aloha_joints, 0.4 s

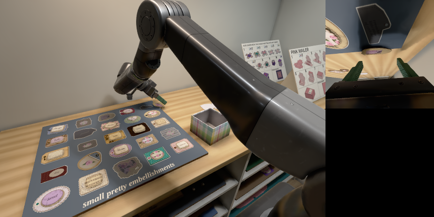R joints -11 73 48 -45 74 -60, 760 -69 38, 0 -69 -72, 100 -1 0, 90. Torso joints 461. Base. Camera 85 276 403, 77 -41 -49, -48 -88 -1
[-0.185, 1.277, 0.844, -0.780, 1.298, -1.050, 0.82, 0.461, 0.000, 0.000, 0.000]

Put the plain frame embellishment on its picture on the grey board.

[-0.089, 1.184, 0.809, -0.320, 1.194, -1.352, 0.82, 0.461, 0.000, 0.000, 0.000]
